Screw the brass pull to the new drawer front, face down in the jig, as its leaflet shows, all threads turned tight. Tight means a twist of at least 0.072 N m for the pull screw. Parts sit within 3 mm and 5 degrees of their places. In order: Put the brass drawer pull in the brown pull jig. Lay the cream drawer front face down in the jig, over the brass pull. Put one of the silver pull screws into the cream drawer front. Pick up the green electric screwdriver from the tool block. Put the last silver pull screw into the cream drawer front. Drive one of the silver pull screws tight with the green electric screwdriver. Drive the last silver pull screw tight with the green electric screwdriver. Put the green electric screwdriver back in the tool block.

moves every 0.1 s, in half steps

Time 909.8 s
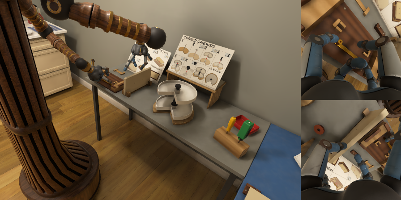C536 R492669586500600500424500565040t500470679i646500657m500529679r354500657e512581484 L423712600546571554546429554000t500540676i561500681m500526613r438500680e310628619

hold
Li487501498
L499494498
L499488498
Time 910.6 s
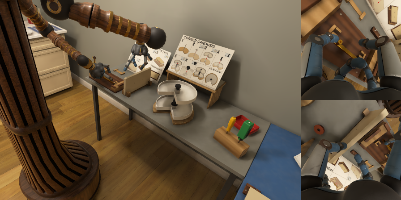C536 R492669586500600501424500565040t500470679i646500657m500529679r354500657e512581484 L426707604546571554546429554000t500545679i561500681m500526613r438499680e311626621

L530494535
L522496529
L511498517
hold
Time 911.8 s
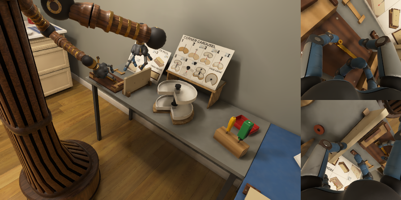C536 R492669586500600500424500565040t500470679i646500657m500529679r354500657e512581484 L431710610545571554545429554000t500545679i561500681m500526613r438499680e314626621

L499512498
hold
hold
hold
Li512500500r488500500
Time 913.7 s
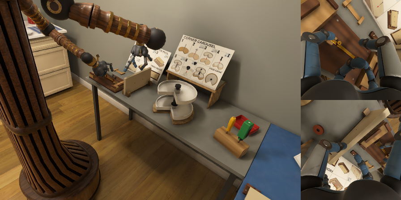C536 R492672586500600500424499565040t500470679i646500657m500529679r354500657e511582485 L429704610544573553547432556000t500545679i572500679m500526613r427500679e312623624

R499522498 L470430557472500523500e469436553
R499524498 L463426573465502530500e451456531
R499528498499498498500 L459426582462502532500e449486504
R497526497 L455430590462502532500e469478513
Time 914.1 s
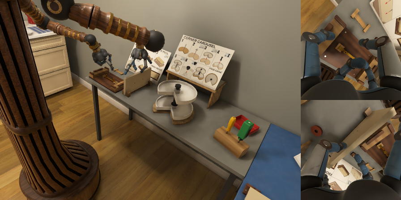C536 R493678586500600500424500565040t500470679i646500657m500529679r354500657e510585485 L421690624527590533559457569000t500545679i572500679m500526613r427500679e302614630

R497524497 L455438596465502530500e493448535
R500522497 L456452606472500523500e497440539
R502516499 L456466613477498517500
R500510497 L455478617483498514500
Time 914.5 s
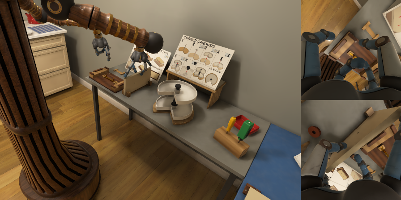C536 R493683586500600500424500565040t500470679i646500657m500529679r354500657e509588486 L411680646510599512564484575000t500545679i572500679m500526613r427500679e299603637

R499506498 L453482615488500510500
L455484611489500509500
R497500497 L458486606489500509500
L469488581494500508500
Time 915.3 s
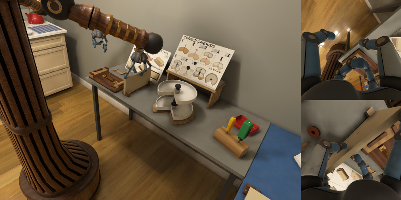C536 R493684586500600500424500565040t500470679i646500657m500529679r354500657e509588485 L398676679501600499565500576000t500545679i572500679m500526613r427500679e300593642

hold
hold
hold
R500498497
L500498494
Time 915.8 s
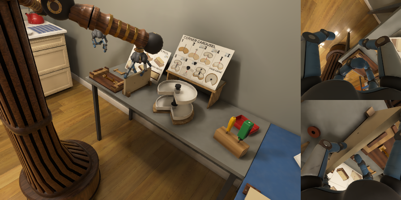C536 R493684586500600500424500565040t500470679i646500657m500529679r354500657e509588485 L398676679500600500565500576000t500545679i572500679m500526613r427500679e300593642

hold
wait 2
Lt500501500i502500500m500499504r498500500
Lt500514504i517500501m500486529r483500501
Lt500533505i536500499m500439566r465500498
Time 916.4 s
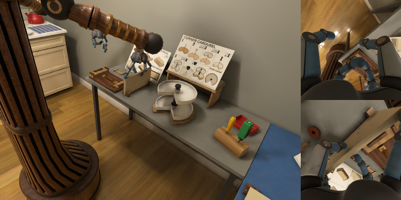C536 R493684586500600500424500565040t500470679i646500657m500529679r354500657e509588485 L398676679500600500565500576005t500548680i576500679m500524620r424500680e300593642

Lt500554501i554500489m500387564r446500489
Lt500551496i548500485m500382538r452500485
Lt500532495i534500484m500423508r465500484
Lt500511497i518500489m500457493r482500489
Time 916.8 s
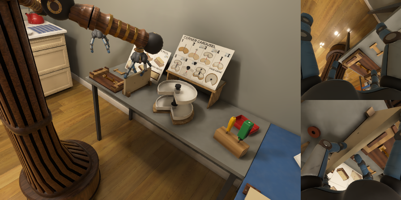C536 R493684586500600500424500565040t500470679i646500657m500529679r354500657e509588485 L398676679500600500565500576179t500606680i633500667m500408684r367500667e300593642

Lt500504499i511500492r489500492
Lt500502499i508500494r492500494
Li506500495
hold
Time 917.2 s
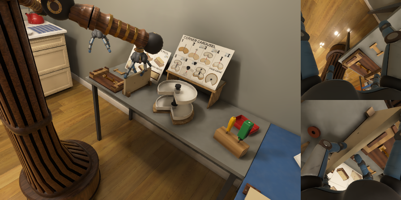C536 R493684586500600500424500565040t500470679i646500657m500529679r354500657e509588485 L398676679500600500565500576196t500610679i645500658m500391679r354500658e300593642

Li501500499
Rt500504500m500495500
Rt500505500
Rm500495500
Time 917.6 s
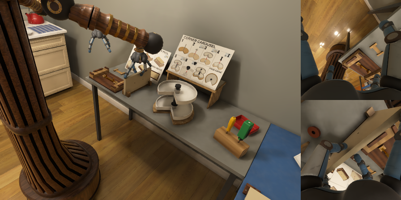C536 R493684586500600500424500565034t500473679i646500657m500526679r354500657e509588485 L398676679500600500565500576196t500610679i646500657m500391679r354500658e300593642

Rt500505500m500494500
Rt500505500m500494500
Rm500494500
Rt500505500m500494499
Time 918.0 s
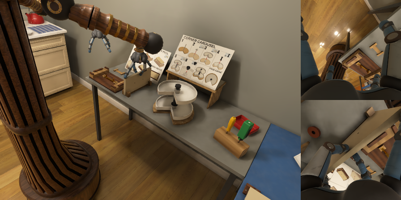C536 R493684586500600500424500565022t500479679i646500657m500520679r354500657e509588485 L398676679500600500565500576196t500610679i646500657m500391679r354500658e300593642

Rt500505500m500494499
Rt500505500m500494500
Rt500503498m500495497
Rt500510493i495500505m500483489r505500504
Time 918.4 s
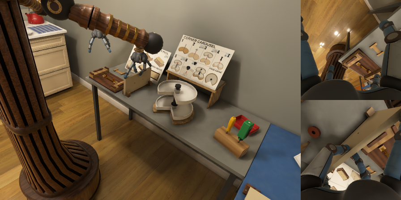C536 R493684586500600500424500565016t500481680i646500657m500517680r354500657e509588485 L398676679500600500565500576196t500610679i646500657m500391679r354500658e300593642

Rt500518488i492500506m500473481r508500506
Rt500521486i492500506m500469478r508500506
Ri492500506m500470479r508500506 L499498498
Ri492500506r508500506
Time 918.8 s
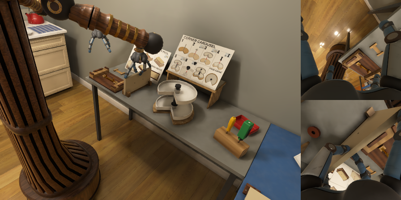C536 R493684586500600500424500565014t500482678i642500661m500516678r359500661e509588485 L398676679500600500565500576196t500610679i646500657m500391679r354500658e300593642

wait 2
R500498497
Ri504500496r498500497
hold
Ri503500497r499500498
Rt500520488i500500499r503500502
Ri498500501r504500502
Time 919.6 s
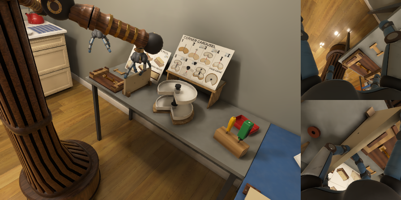C536 R493684586500600500424500565014t500483678i644500658m500516678r359500660e509588485 L398676679500600500565500576196t500610679i646500657m500391679r354500658e300593642

Ri498500501
hold
Ri496500502r498500499
Rr497500498
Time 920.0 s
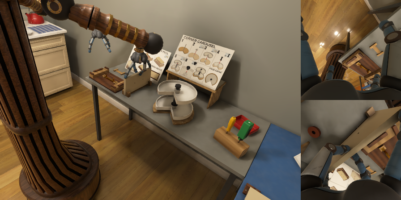C536 R493684586501600500424500565014t500483678i641500660m500516678r360500661e509588485 L398676679500600500565500576196t500610679i646500657m500391679r354500658e300593642

Ri496500502r496500498
Ri496500502r497500498
hold
Ri499500501r502500501
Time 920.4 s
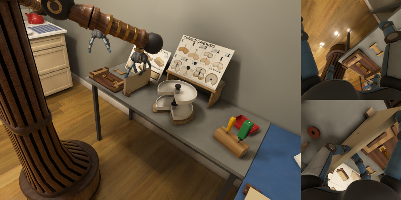C536 R493684586500600499424500565014t500483678i638500662m500516678r357500659e509588486 L398676679500600500565500576196t500610679i646500657m500391679r354500658e300593642

Lt500497500m500501499
R500488497e502490506 Lt500492500m500507499
R499476496 Lt500488500m500511500
R499458498i502500499r502500501 Lt500489500m500512500
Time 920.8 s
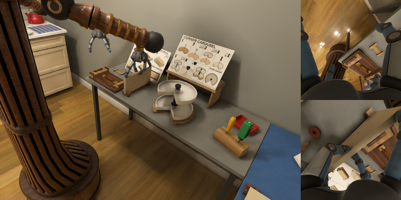C536 R493681586500600500424500565014t500482678i639500661m500516678r359500660e510586485 L398676679500600500565500576181t500600679i646500657m500399679r354500658e300593642

R496438498i503500498r503500502 Lt500491500m500512500
R487432498499490498500r504500502 Lt500494500m500511500
R470440499499478496500e507464520 Lt500495500m500511500
R450452500497462490500i499500501e504460536 Lt500495500m500512500
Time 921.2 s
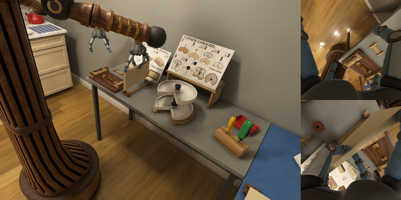C536 R489668586503600500417503555014t500482678i642500659m500516678r362500662e512580485 L398676679500600500565500576159t500592679i646500657m500413679r354500658e300593642

R429464500494448487500i498500501r500499500e499460551 Lt500493500m500512500
R418472501494440484500e493462560 Lt500492500m500512500
R415476501495438481500e489464564 Lt500492500m500512500
R412488504498440476500e483472569 Lt500492500m500512500
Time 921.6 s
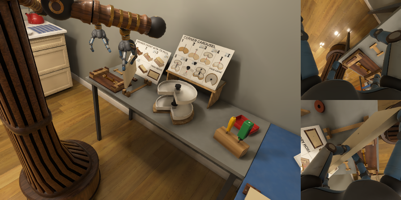C536 R471663587518598500402517512014t500482678i641500660m500516678r362499661e511571496 L398676679500600500565500576136t500582679i646500657m500427679r354500658e300593642

R411502507504442471500e475480576 Lt500492500m500512500
R411514509510446465500e467488582 Lt500492500m500512500
R411522512513448463500e457496591 Lt500492500m500512500
R409526514516448460500 Lt500492500m500512500
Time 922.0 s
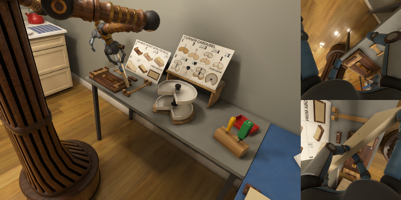C536 R453667591539590520414544474014t500482678i640500660m500515678r362499661e504568514 L398676679500600500565500576112t500572679i646500657m500441679r354500658e300593642

R411528512519448460500 Lt500489500m500512500
R411528512519450460500 Lt500488500m500512499
R415530511519450460500 Lt500488500m500512494
R424534512519458463500 Lt500488500m500512490
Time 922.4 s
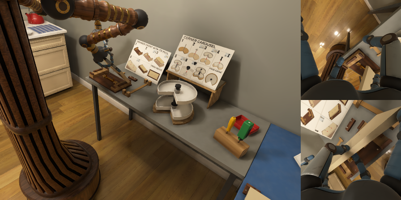C536 R434674595550571549445570454014t500482679i640499660m500515678r361498661e489572535 L398676679500600500565500576083t500558679i646500657m500456676r354500658e300593642

R437538512518470466500 Lt500487500m500511487
R453542513519482473500 Lt500487497m500512489
R466544513519492479500 Lt500487491m500511493
R480536507514498486500 Lt500488488m500511497
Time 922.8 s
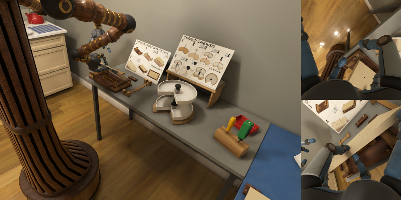C536 R424683600555554564465584458014t500482679i640499660m500515678r361498661e471583547 L398676679500600500565500576052t500542673i646500657m500470663r354500658e300593642

R488524502511500491500 Lt500488487m500510499
R496510501 Lt500488492m500505500
Lm500505500
Lt500494499m500504500
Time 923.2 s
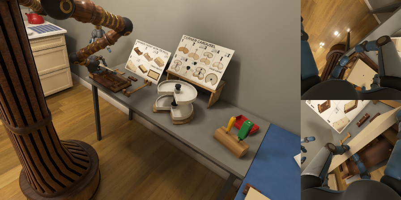C536 R423685600556551565467586461014t500482679i640499660m500515678r361498661e467587549 L398676679500600500565500576031t500528663i646500657m500478663r354500658e300593642

R500496494503500497500 Lt500496500
Lt500496500
R500498497 Lt500495500
Lt500498499m500502499
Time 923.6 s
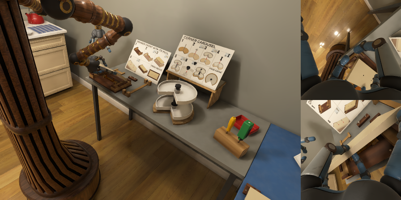C536 R423685600556550566468586462014t500482679i640499661m500515677r361498661e466588549 L398676679500600500565500576023t500523663i646500657m500480663r354500658e300593642

Lt500496497i496500503m500506496r502500502
Lt500499500i500500501m500500499r500500499
L500496494t500497499i498500501m500503498r501500501
Lt500496498i494500505m500504497r504500503
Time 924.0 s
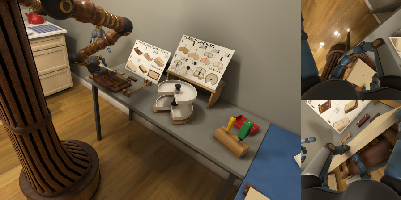C536 R423685600556550566468586462014t500482679i640499661m500515677r361498661e466588549 L398676679500600500565500576018t500521662i644500659m500483661r357500660e300593642

Lt500499501i502500499m500497502r497500497
Lr497500497
hold
R499500496503500497500
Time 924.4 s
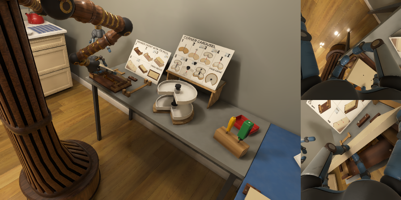C536 R423685600556550566468587462014t500482679i640499661m500515677r361498661e466588549 L398676679500600500565500576020t500520663i645500658m500481663r355500658e300593642

R498508494505500496500
R498518494506500495500
R496528493509500492500e473528505
R495536491511500491500e466536503
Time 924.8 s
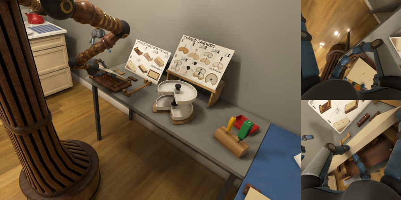C536 R422690600558545568472589466014t500482679i640499661m500515678r361498661e462592549 L398676679500600500565500576021t500520663i645500659m500480663r354500658e300593642

R496536493509500492500e470536499
R499530493507500496500e479528497
R502520496504500499500
R502510499
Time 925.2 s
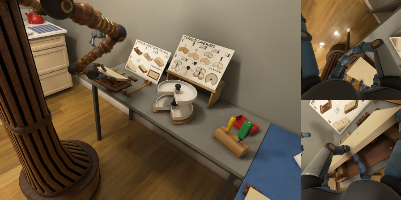C536 R422696599560539570474592470014t500483678i640500661m500516678r361500661e457599549 L398676679500600500565500576021t500520663i645500659m500480663r354500658e300592642

hold
hold
R504502499t500517490m500474482r499500499
R504504499498500501500t500507496m500488493r499500500
R506508500t500499500m500501500r500499500
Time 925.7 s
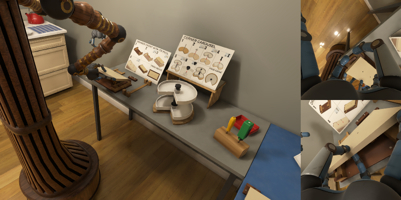C536 R422697599560540570474592470014t500483678i640501661m500517679r361500661e457599549 L398676679500600500565500576021t500520663i645500659m500480663r354500658e300593642

R505510503t500498500r501500500
R507510505t500497500i500499500m500501499
R510508505t500498500m500501499 L502498499
R511508507t500495500i500499500m500505499r500499500
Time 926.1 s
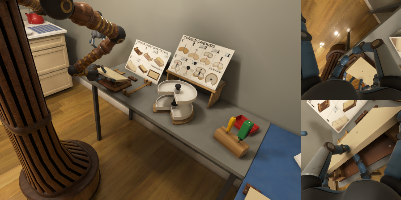C536 R422699599560540570474592469020t500480678i641501660m500520679r361501661e456601548 L398676678500600500565500576021t500520663i645500659m500480663r354500658e300592642

R512510508t500490501i499499502m500512500r498499500
R513510510t500485501i504498498m500517500r494498497
R515510511t500482501i502497499m500518501r497498499
R512510511t500488500i504497498r497498498
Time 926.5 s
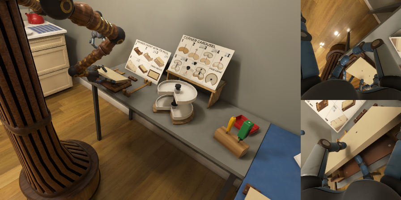C536 R422701599560540569474591469049t500466679i647502656m500534678r352501655e456602548 L398676679500600500565500576021t500520663i645500659m500480663r354500658e301592642

R511510509t500494500i503496498r500498501
R512508511i499496502
R511508509i496497504
R508506506i494498506r505497506
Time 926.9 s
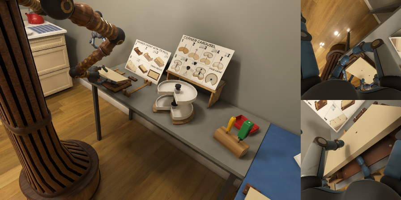C536 R423704600559540570474592469062t500459679i654500649m500541679r346501650e455603547 L398676679500600500565500576021t500520663i645500659m500480663r354500658e301592642

R508504506i493498507r508497508
R503502500i492498508r510497510
R498500494i487498513r512498512
R491498486i486499514r512498512
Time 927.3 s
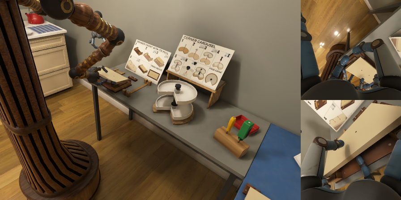C536 R422705599559540570474592469061t500459679i653499650m500540679r349500653e455604547 L398676679500600500565500576021t500520663i645500659m500480663r354500658e300592642

R485494479i488499512r511498510
R482484476i490499509
R481472474i501501499r498501498
R485468479i504502496r495502495
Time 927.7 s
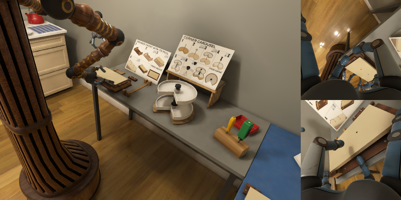C536 R419701595559540570474591469062t500459679i640498663m500541679r360498662e454604547 L398676679500600500565500576021t500520663i645500659m500480663r354500658e300592643

R488472486i505502496r495502495
R494482492i505501496r497501497
Ri505500496
hold
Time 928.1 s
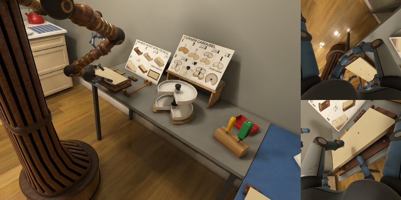C536 R417697593559541569474591469062t500459679i644500659m500541679r355500658e455603548 L398676679500600500565500576021t500520663i645500659m500480663r354500658e300592642

hold
hold
hold
R507484496497504505500e517480504
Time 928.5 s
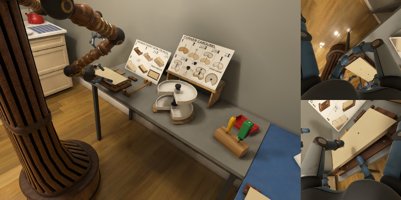C536 R417697593559541569473591469062t500459679i646500658m500541679r354500657e455603548 L398676679500600500565500576021t500520663i645500659m500480663r354500658e300592642

R516466497491508511500
R526442499483512517500
R537424497477518525500
R551416496475526532500
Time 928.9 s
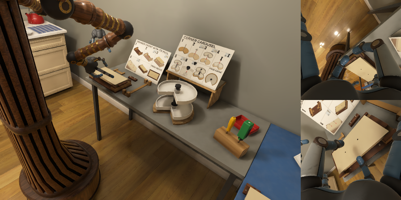C536 R424684592559559555456581461062t500459679i646500658m500541679r354500657e468592546 L398676679500600500565500576021t500520663i645500659m500480663r354500658e300593642

R564420493476532536500e607430444
R580430490479540541500e605430429
R593440487484546543500e606444408
R602446485483548545500
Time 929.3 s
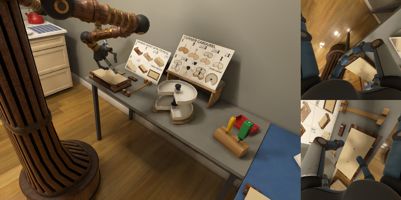C536 R442671589549583527423556469062t500459679i646500658m500541679r354500657e491578530 L398676679500600500565500576021t500520663i645500659m500480663r354500658e300592642

R608448482483550548500
R612448481485552547500
R614450480488554544500
R612454471493554538500
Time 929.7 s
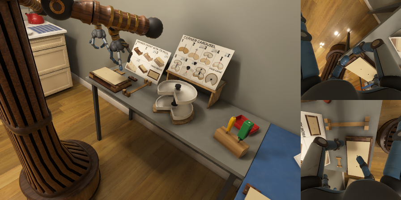C536 R465661584524597503403524501062t500459679i646500658m500541679r354500657e508574503 L398676679500600500565500576021t500520663i645500659m500480663r354500658e300593642

R611462461497556531500e535500392
R609468450502556524500e528500393
R607472444504556517500
R604474444504554515500
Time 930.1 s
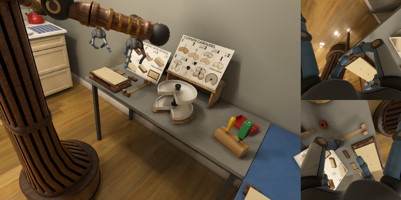C536 R488654574506600499410506542062t500459679i646500658m500541679r354500657e515574478 L398676679500600500565500576021t500520663i645500659m500480663r354500658e300593642

R597476447505550512500
R573482459502540509500
R546488474502526506500e501498467
R522494486501512502500e501496489
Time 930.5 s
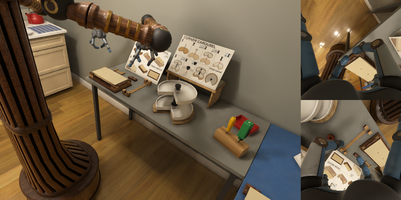C536 R503651566500600501424499565062t500459679i646500658m500541679r354500657e516576462 L398676678500600500565500576021t500520663i645500659m500480663r354500658e300593642

hold
R497498500
hold
R499498498500500500500
hold
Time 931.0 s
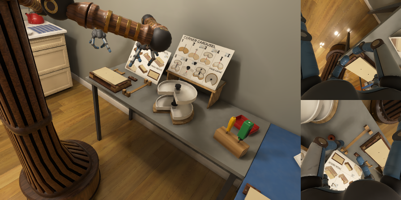C536 R503651566500600500424500565062t500459679i646500658m500541679r354500657e516575462 L398676679500600500565500576021t500520663i645500659m500480663r354500658e300593642

B500497501
B502488505
B506474511
B510460516
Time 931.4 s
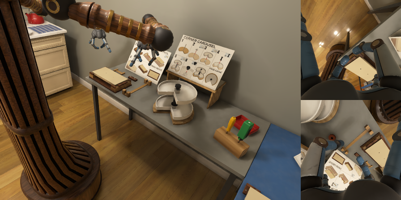C536 R505650567500600500423500564062t500459679i646500658m500541679r354500657e521575462 L399676677501600500564500577021t500520663i645500659m500480663r354500658e302593639

B512451518
B512447520
B512449520
B511455518
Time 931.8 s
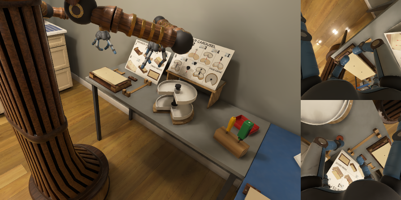C536 R523651564499600500419499559062t500459679i646500658m500541679r354500657e543575462 L410675669500600500560500580021t500520663i645500659m500480663r354500658e314593626

B508465514
B505478509
B502491504
hold
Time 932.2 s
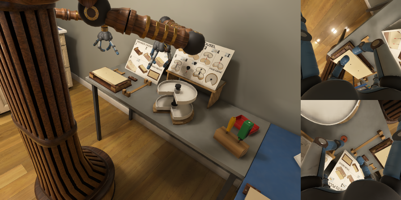C536 R530651565499600500418499557062t500459679i646500658m500541679r354500657e553575463 L414676666500600500557500582021t500520663i645500659m500480663r354500658e319593619

hold
hold
hold
hold
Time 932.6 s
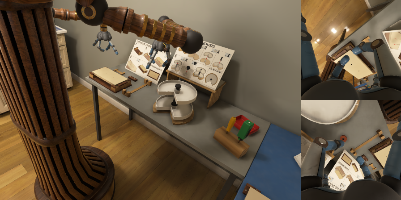C536 R529650565500600500417500556062t500459679i646500658m500541679r354500657e553575463 L413676666501600500557500582021t500520663i645500659m500480663r354500658e319593620

Rt500495502i498500502m500504501r502500502
Rt500478506i489500509m500522505r511500509
Rt500453505i476500516m500547505r524500516 L496498498
Rt500442500i472500518m500558500r531500519
